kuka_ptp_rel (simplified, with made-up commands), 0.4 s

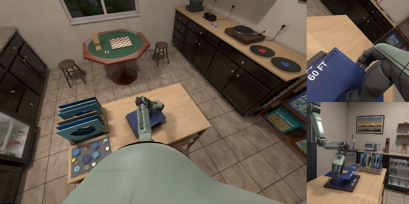R joints 0 18 75 -36 -81 67, 641 -114 98, -5 -4 -100, 41 -91 2, 71, tips 18 12 149, 31 102 150, 8 101 150, -14 52 67. Torso joints 803. Base. Camera 103 -11 974, 59 -9 -81, -15 -99 0

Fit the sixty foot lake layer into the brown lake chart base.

PTP_REL {A1 -0.48, A2 2.29, A3 -4.37, A4 -0.28, A5 1.42, A6 1.64}
GRIP(55.7)
